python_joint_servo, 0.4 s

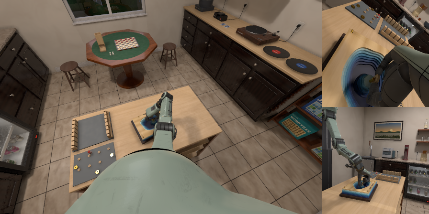R joints 13 37 40 35 -91 -113, 634 -19 58, 0 0 -100, -11 99 0, 10, tips 22 35 129, 24 75 130, 8 52 84, -13 48 75. Torso joints 783. Base. Camera 103 -11 954, 59 -9 -80, -15 -99 0
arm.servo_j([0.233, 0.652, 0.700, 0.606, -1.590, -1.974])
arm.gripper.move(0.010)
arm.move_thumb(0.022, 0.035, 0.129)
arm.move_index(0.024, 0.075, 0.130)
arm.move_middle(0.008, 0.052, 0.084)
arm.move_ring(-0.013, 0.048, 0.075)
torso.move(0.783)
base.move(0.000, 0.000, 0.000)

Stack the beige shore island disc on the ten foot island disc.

arm.servo_j([0.235, 0.649, 0.712, 0.606, -1.598, -1.970])
arm.gripper.move(0.000)
arm.move_thumb(0.022, 0.038, 0.128)
arm.move_index(0.025, 0.071, 0.129)
arm.move_middle(0.008, 0.052, 0.079)
arm.move_ring(-0.013, 0.049, 0.071)
